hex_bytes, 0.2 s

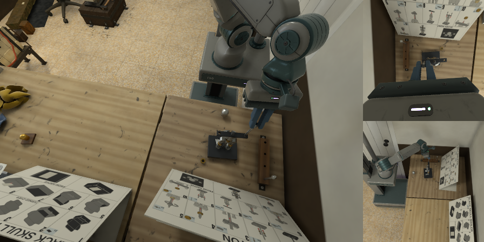R 198 425 187, -3 94 -33, -99 1 10, 12. Base. Camera 1526, -2 91 42, 100 2 0

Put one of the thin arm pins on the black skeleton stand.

7B28018DE800800800FFF800800800
